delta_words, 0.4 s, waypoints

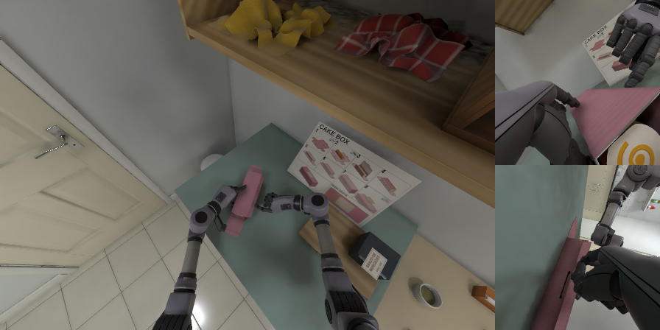R 87 714 289, -52 46 72, -81 0 -58, 0, tips 32 78 94, 26 110 121, 5 40 64, -11 37 59, -27 36 55. L -47 739 306, 37 83 43, -46 56 -68, 59, tips 13 2 124, 25 -100 126, 5 -44 73, -11 -40 65, -27 -38 58. Base. Head 0 57. Camera 786, 0 84 54, 100 0 0

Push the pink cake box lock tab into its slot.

R left 8 down 1 away 2t500500500i500500500m500499501r500500500l500499500 L down 2 near 1 ccw 1 close 1t503501500i500500499m500500500r500500500l500500499 B500500500 E500500
